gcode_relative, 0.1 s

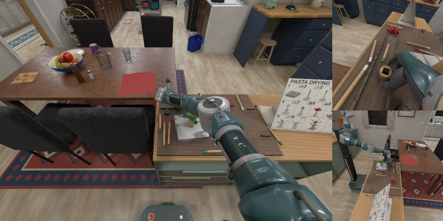R 713 -95 39, 45 -3 -89, -8 -100 0, 37, tips 15 11 124, 15 82 125, 6 43 74, -10 40 66, -21 39 60. Base. Head 0 50. Camera 132 -2 668, 64 0 -77, 0 -100 0

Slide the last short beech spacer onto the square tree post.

G91 G1 X0.0 Y0.0 Z0.0 A0.0 B0.0 C0.0 S29.9
M100 (thumb) 0.0 2.4 0.0
M100 (index) 0.0 -2.5 0.0
